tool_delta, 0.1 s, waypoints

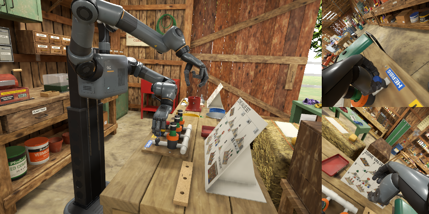R 156 97 839, 0 100 -1, 98 0 -21, 37, tips 17 20 124, 26 74 125, 6 74 124, -13 41 66. L 0 346 857, -3 100 1, 31 0 95, 17, tips 17 -30 123, 25 -63 124, 6 -64 124, -13 -42 56. Base. Camera 431, 1 25 97, 100 -4 0

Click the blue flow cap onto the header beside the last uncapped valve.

R500500499500500499500t500499500i500500500m500500500r500500499 L500500506500500500485t502479493i499511496m500512496r500500500 B500500500
